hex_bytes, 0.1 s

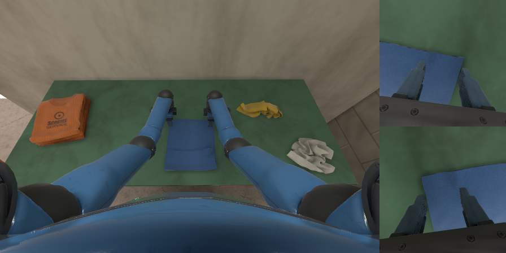R 126 822 512, 0 100 0, 1 0 -100, 57. L -122 821 517, 0 100 0, -1 0 100, 56. Base. Head 0 60. Camera 1699, 0 87 50, 100 0 0

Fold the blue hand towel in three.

7F289B8017E2800800661802758800800800800669800800800800800
